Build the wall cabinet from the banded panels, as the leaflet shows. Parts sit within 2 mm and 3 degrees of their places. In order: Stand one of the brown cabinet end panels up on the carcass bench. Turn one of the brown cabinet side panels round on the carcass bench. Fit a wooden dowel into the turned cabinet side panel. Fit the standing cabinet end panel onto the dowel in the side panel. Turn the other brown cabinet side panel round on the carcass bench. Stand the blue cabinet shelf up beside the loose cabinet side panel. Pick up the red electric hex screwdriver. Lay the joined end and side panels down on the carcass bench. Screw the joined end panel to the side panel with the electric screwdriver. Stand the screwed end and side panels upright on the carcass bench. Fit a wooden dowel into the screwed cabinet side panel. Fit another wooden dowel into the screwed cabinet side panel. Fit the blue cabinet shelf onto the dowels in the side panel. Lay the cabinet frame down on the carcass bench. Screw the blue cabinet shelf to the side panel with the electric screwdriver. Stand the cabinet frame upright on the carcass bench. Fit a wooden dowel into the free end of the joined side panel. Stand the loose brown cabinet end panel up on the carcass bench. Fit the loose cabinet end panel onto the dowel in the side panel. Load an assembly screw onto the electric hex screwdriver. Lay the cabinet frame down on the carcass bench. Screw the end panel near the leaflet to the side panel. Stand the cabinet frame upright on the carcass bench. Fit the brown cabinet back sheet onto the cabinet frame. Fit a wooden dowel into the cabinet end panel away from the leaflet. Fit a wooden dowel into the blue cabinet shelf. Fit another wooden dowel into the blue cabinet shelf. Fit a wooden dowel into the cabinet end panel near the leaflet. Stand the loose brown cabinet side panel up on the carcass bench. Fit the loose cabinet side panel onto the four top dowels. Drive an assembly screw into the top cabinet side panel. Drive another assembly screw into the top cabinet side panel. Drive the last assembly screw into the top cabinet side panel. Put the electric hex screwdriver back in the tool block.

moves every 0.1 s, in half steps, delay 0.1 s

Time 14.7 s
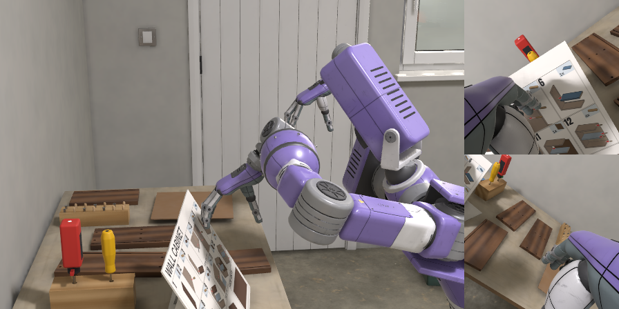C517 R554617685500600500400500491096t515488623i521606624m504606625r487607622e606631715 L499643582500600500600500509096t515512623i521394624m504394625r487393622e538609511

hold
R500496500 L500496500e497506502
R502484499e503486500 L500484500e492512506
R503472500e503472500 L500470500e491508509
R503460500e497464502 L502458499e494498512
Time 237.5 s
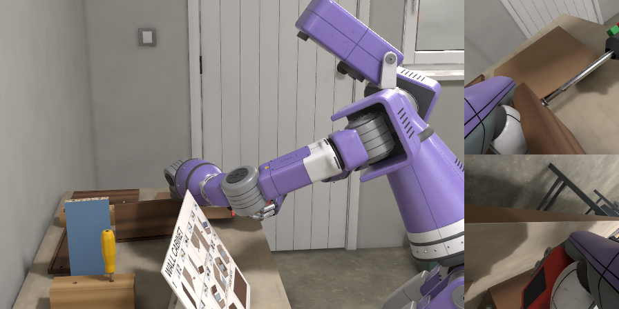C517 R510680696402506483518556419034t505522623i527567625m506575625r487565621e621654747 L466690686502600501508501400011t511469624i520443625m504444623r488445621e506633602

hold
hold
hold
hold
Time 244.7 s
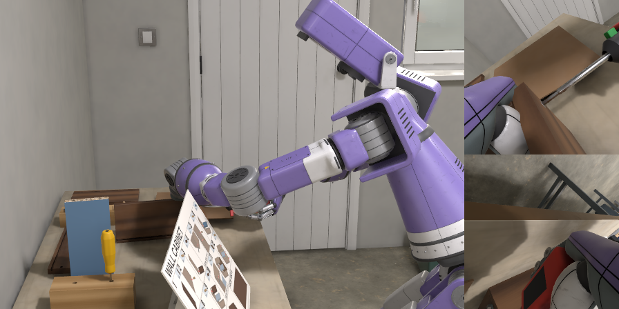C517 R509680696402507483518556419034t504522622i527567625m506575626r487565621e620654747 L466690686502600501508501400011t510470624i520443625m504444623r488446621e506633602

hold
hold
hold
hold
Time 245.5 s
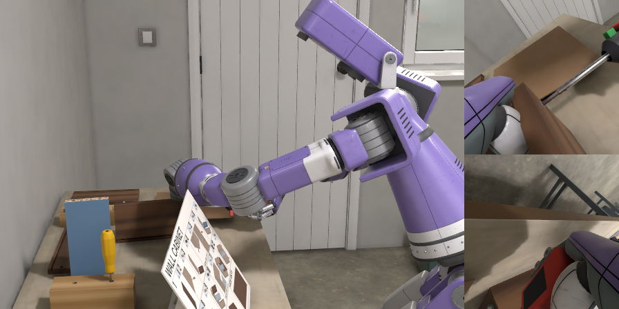C517 R509681696402506483518557420034t504522622i527566625m507575626r487566621e620654747 L466690686502600501508501400011t510470624i520443625m504444623r488446621e506633602

hold
hold
hold
hold
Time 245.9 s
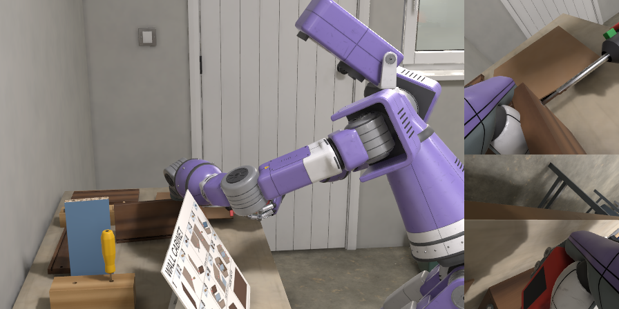C517 R509681696402506483518556419034t504522622i527567625m507575626r487566621e620654747 L466690686502600501508501400011t511470624i520443625m504444623r488446621e506633602

hold
hold
hold
hold
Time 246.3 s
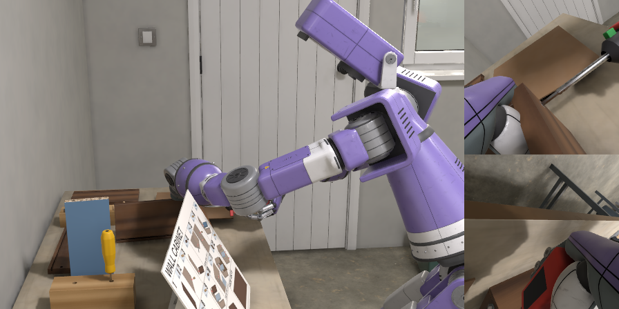C517 R509681696402507483518557420034t504522622i527566625m507576626r487566621e620654747 L466690686502600501508501400011t511470624i520443625m504444623r488446621e506633602

hold
R484494496500500500500
R492492499510500503500
R500492498516500504500
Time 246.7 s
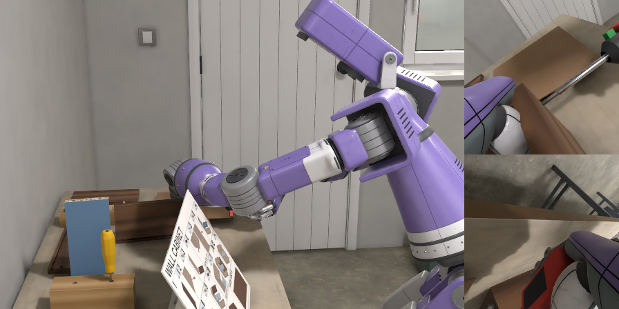C517 R509680696402506483517559421034t504522622i527567625m507575626r487566621e619654748 L466690686503600501508501400011t511470624i520443625m504444623r488446620e506633602

R508494501520498504500
R518496504514498501500t513549476
R526498505t511549476i492472488r501496499
R530500505
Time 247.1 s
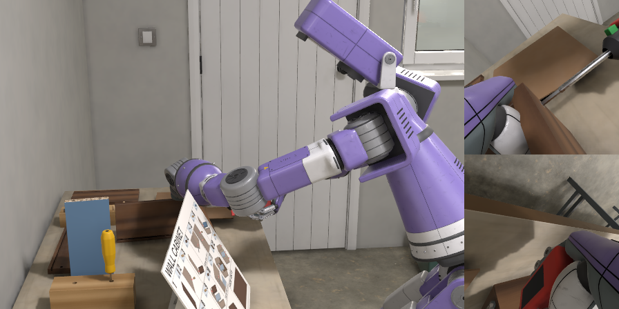C517 R511679696402506483516570431035t508522623i528568625m506575626r487564621e621652748 L466690686501600501508501400011t511470624i520443625m504444623r488446620e506633602

R526500505t510549476i496470487r501498500 L514538499
R514500503t508549476i502467486r502502501
Rt506550476r502506502
hold
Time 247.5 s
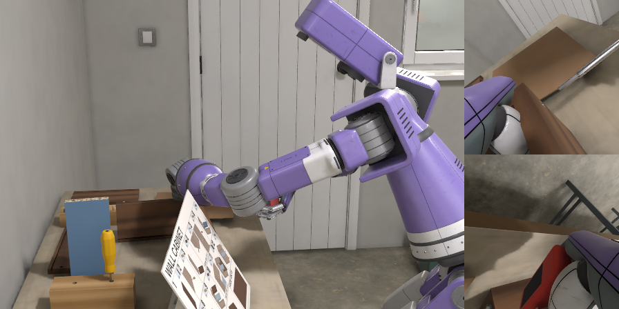C517 R516679697402506483516570430036t510521623i520570625m505574626r486562621e626650750 L467690687501600501507501400011t512470624i520443625m504444623r488446620e506633602

Rt507549476i496471488r501499500
Rt507549477i495472489r501495498 L498504500500500500500t504478493i500509496
L502510498t501492498i500503499m500501500
Rt507549477i499469488r501496499 L506518497t500501500i500501500m500500499r500500499
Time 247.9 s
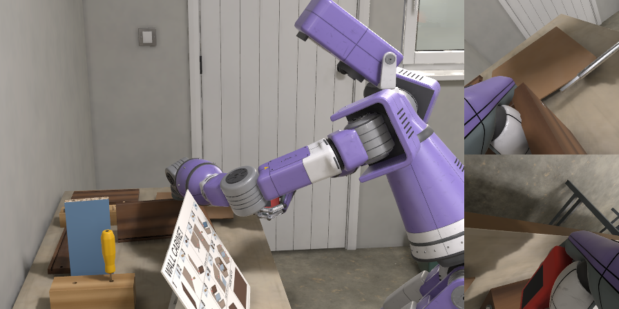C517 R516680697402506483517570430036t507522623i521570625m506574626r487565622e626650750 L467690686503600500507499400011t512469624i521442625m504444623r488446621e506633602

L507512493t500501500i500499500m500499500r500498500
Rt506549477r502495499 L503504492500500500500t500501500i500498500m500498500r500497500
Ri498471488r501496499 L501504492t500502500i500498500m500497501r500497501
L501504494t501505500i500494500m500494501r500493501
